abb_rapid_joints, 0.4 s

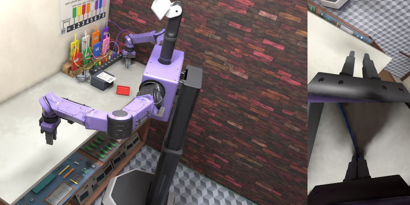R joints 57 82 89 55 90 80 8, 347 -676 15, -7 15 -99, -91 -42 0, 6. L joints 150 74 21 107 -52 -91 50, 450 420 200, 0 0 -100, 0 100 0, 24. Torso joints 823. Base. Camera 5 1332 1215, 3 -80 -59, -97 -17 18
T_ROB_R: MoveAbsJ [56.8,82.5,88.8,55.5,90.5,80.3,8.1], vmax, fine, tool0;
T_ROB_R: g_MoveTo 5.8;
T_ROB_L: MoveAbsJ [149.7,74.0,21.1,107.4,-52.4,-91.2,50.2], vmax, fine, tool0;
T_ROB_L: g_MoveTo 24.0;
Set_torso [822.8];
Set_base [0.0,0.0,0.0];

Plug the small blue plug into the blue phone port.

T_ROB_R: MoveAbsJ [58.1,85.2,89.1,59.3,88.7,81.4,9.3], vmax, fine, tool0;
T_ROB_R: g_MoveTo 0.0;
T_ROB_L: MoveAbsJ [149.6,72.4,21.3,110.5,-52.2,-89.7,53.4], vmax, fine, tool0;
T_ROB_L: g_MoveTo 16.0;
